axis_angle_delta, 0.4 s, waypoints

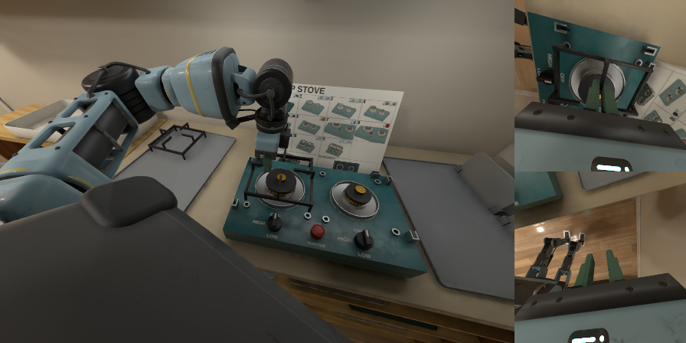R 366 -328 220, -1 1 -100, 39 -92 -1, 23. L 451 213 151, -1 1 -100, 92 38 0, 6. Base. Head 35 46. Camera 161 46 474, 57 40 -72, 57 -82 0

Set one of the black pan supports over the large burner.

right position: 0.0 0.0 0.0
left position: 0.0 -0.1 -2.1; rotation: -0.63 -0.43 0.65 0.8; gripper: 0.0
head: -0.2 0.0
